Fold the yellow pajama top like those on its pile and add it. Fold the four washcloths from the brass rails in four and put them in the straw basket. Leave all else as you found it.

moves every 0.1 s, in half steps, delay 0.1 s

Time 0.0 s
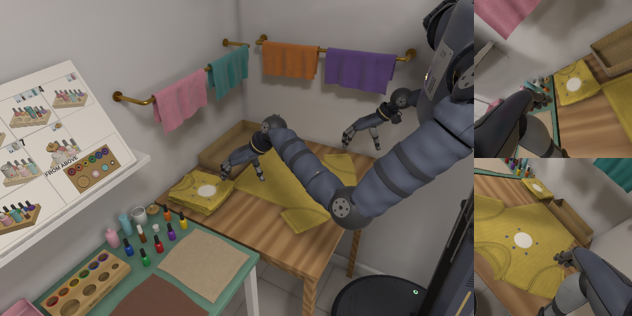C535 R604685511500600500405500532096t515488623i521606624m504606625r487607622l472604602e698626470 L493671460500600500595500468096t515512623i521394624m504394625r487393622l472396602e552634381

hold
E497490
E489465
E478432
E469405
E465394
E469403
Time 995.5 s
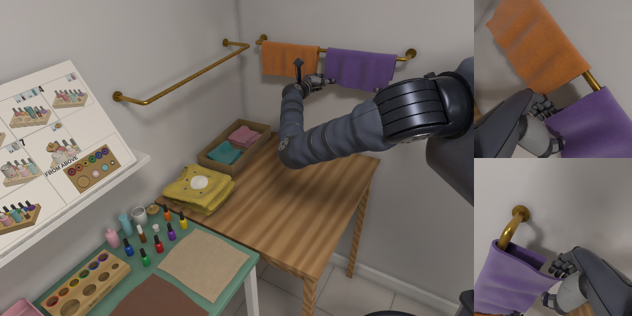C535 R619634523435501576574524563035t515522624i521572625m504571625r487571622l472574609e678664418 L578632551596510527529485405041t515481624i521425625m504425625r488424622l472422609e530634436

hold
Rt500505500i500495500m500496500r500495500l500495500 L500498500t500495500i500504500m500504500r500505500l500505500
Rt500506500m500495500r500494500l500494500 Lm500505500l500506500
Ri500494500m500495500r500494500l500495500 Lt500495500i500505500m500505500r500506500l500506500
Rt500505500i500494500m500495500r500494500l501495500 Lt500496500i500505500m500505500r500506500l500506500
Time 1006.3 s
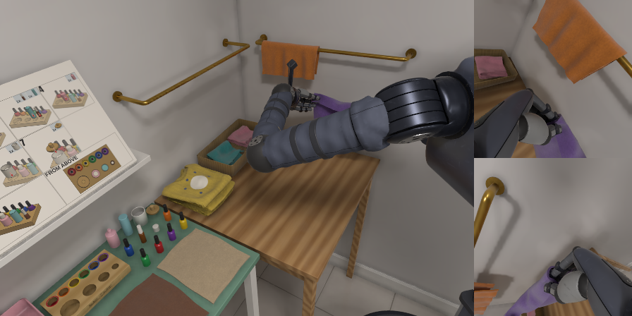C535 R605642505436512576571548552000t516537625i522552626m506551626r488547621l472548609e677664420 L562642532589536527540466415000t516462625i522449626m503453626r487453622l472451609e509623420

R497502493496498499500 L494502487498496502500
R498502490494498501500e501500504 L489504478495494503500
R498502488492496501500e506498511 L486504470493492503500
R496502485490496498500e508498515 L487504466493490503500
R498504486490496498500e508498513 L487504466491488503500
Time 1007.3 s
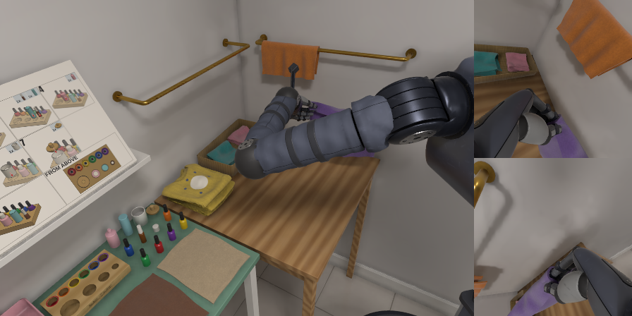C535 R604644500432522570568554549000t515537625i522552626m506551626r488547621l472548609e679663422 L557644520583543536553460425000t516461625i522448626m503453626r487453622l472451609e502617408

R509500495491494495500 L501502468494486501500
R511500496491492495500 L501502468494486501500
R513500496491492493500 L503500468494486499500
R514498498493494493500 L507500469494486499500
R514498500493494493500 L509500467494484499500
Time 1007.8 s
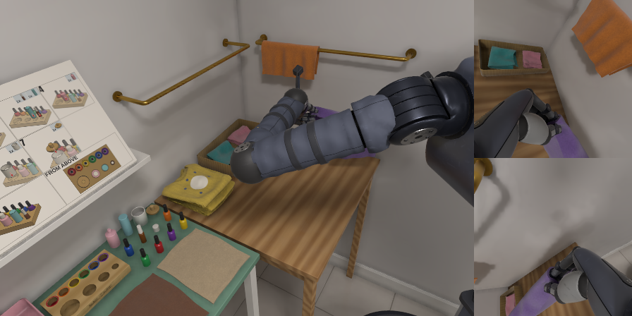C535 R607645498429531563568556548000t515537625i522552626m506551626r488547621l472548609e679663423 L557644511577546544563456436000t516461625i522448626m503453626r487453622l472451609e499616402

R516500500491494493500 L511500467494484501500
R518500501491494493500 L513502468494486501500
R518500501493494493500 L514500472496488499500
R516498502495494493500 L514500476496488499500
R514498502495494495500 L511500479496490499500
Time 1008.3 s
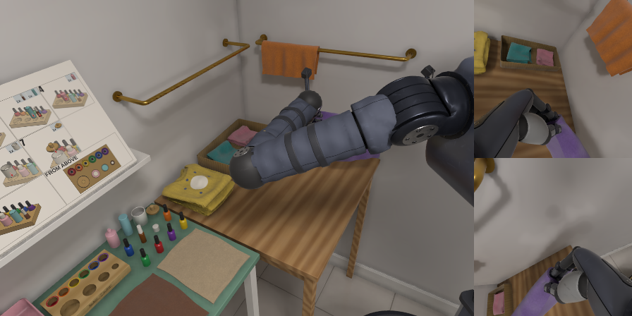C535 R611645497428540557569554548000t515537625i522552626m506551626r488547621l472548609e681663426 L559645503571549551571453447000t515461625i522448626m503453626r487453622l472451609e499616398

R510498502 L508500485496492499500
L505500493
R502500500
hold
hold
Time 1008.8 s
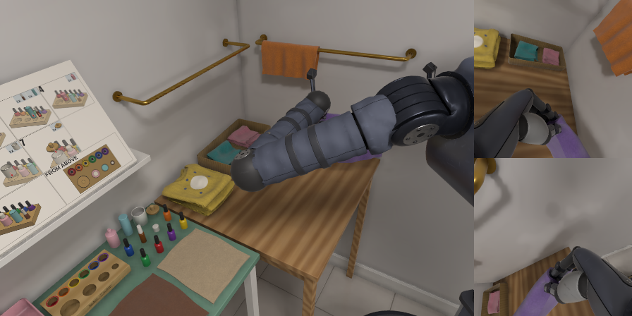C535 R613645498428543554568554549000t515537625i522552626m506551626r488547621l472548609e682663427 L561645500567550554574452453000t515461625i522448626m503453626r487453622l472451609e500618397

hold
hold
E500502
E497519
E494546
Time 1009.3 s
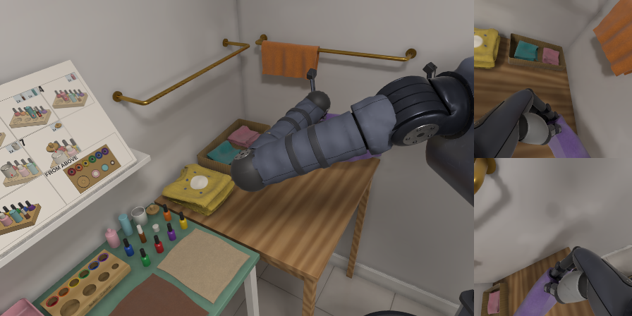C535 R613645498428543554569554549000t515537625i522552626m506551626r488547621l472548609e682663427 L561645500568550554574452453000t515461625i522448626m503453626r488453622l472451609e500618397

E490572
E489581
E491568
hold
hold
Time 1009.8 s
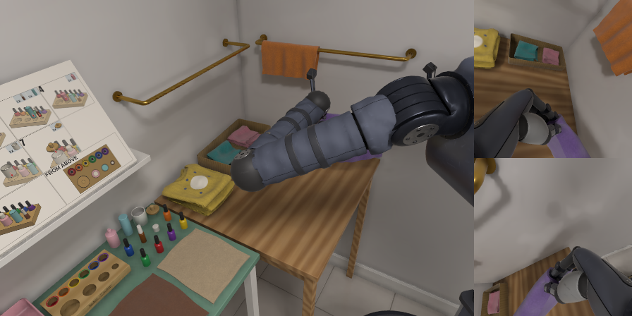C535 R613645498428543554569554549000t515537625i522552626m506551626r488547621l472548609e682663427 L561645500568550554574452453000t515461625i522448626m503453626r487453622l472451609e500618397

hold
hold
hold
hold
hold
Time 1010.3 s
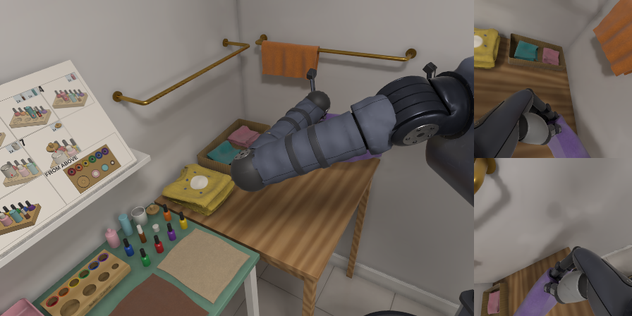C535 R613645498428543554569554549000t515537625i522552626m506551626r488547621l472548609e682663427 L561645500568550554574452453000t515461625i522448626m503453626r487453622l472451609e500618397

hold
B503500503
B513500513
B528501527
R497504508 B542502542
R492506511 L494506511 B552503552
